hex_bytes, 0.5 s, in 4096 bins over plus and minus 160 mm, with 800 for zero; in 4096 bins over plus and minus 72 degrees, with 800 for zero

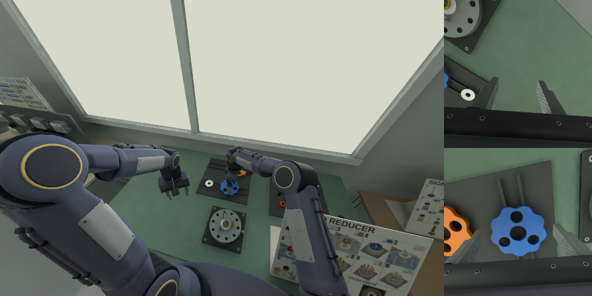R 63 695 502, 0 100 0, -36 0 -93, 110. L -189 581 360, 0 100 0, -95 0 -30, 61. Base. Camera 762, 0 65 76, 100 0 0

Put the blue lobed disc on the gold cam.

7FF7FA873800800800000800800800800800800730800800800
